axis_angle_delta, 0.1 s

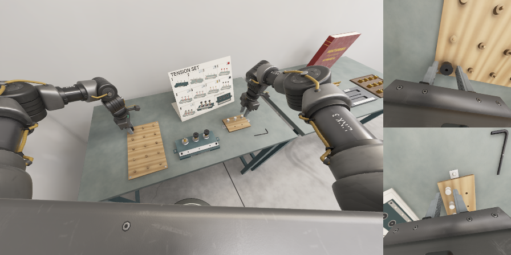R 677 -308 57, 0 0 -100, -94 -33 0, 29. L 549 375 31, 0 -1 -100, -94 -33 0, 43. Base. Camera 123 2 651, 59 2 -81, 3 -100 0

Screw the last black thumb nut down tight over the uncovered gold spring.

right position: 0.0 0.0 0.0
left position: 0.0 0.0 0.0; gripper: 0.3
base: 0.0 0.0 0.0
